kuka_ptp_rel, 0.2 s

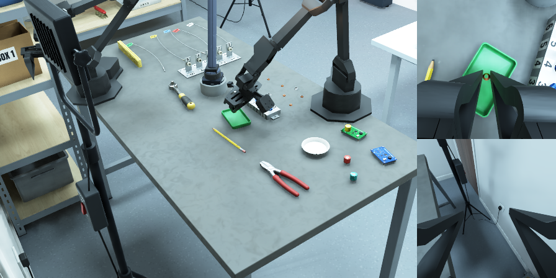R joints -48 -49 148 53 63 96, 289 -506 199, 77 21 -60, 30 -95 5, 66. L joints 60 7 123 32 43 99, 181 118 37, -21 -34 -92, -87 49 2, 11. Camera 1534 406 957, -77 -22 -60, -22 97 -8

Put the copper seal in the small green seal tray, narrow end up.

L: PTP_REL {A1 -0.10, A2 0.99, A3 0.63, A4 0.86, A5 -1.45, A6 -1.34}
L: GRIP(9.1)
